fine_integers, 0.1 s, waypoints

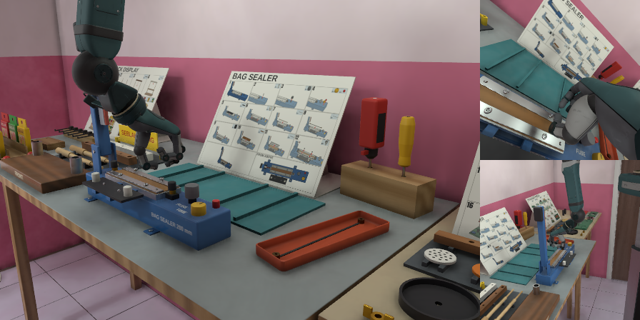R 325 -346 896, 6 -1 -100, 52 -85 4, 6, tips 18 32 106, 18 62 108, 6 44 74. Base. Camera -499 -459 1138, 96 -5 -26, -6 -100 -1
32469,-34551,89622,29986,8463,928,592,1765,3204,10647,1797,6222,10792,636,4370,7393,0,0,0

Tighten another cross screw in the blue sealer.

32502,-34579,86944,29982,8465,968,615,1729,3189,10649,1794,6227,10786,633,4375,7390,10,0,6
